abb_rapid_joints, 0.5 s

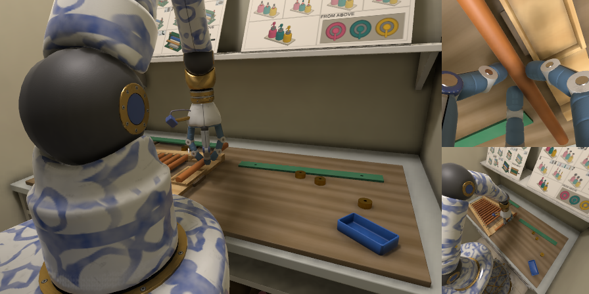R joints -9 33 8 109 -8 38 -7, 487 117 876, 0 -1 -100, 87 49 0, 20, tips 0 -17 146, 18 10 147, -15 8 146. Torso joints 539. Base. Camera -132 -237 1147, 84 43 -32, 43 -90 -5
MoveAbsJ [-9.0,33.4,8.1,108.9,-7.9,38.2,-7.4], vmax, fine, tool0;
g_MoveTo 20.2;
Set_thumb [0.0,-17.4,146.1];
Set_index [17.5,9.9,146.8];
Set_middle [-14.8,7.8,145.6];
Set_torso [538.5];
Set_base [0.0,0.0,0.0];

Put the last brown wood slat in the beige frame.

MoveAbsJ [-21.5,37.6,7.9,105.8,-8.3,37.0,5.0], vmax, fine, tool0;
g_MoveTo 5.2;
Set_thumb [0.0,-16.7,146.4];
Set_index [13.7,7.2,145.8];
Set_middle [-12.1,7.9,145.7];
Set_base [0.0,-0.1,0.0];
